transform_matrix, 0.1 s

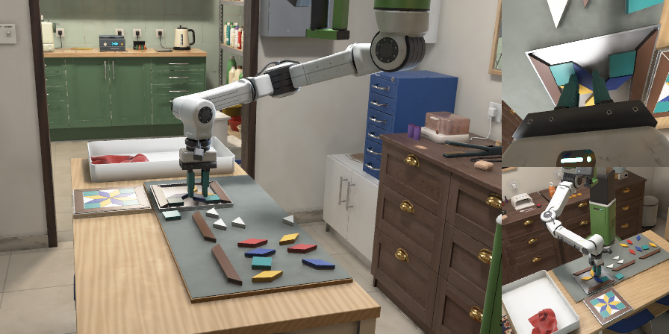R 694 372 41, 0 0 -100, 50 87 0, 27. Base. Camera -450 1380 565, 66 -70 -28, -72 -69 2
matrix: -0.868 0.497 -0.001 0.694 0.497 0.868 0.005 0.372 0.003 0.004 -1.000 0.041; gripper: 0.027
base: 0.000 0.000 0.000

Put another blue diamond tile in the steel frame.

matrix: -0.868 0.497 -0.001 0.694 0.497 0.868 0.005 0.372 0.003 0.004 -1.000 0.040; gripper: 0.042
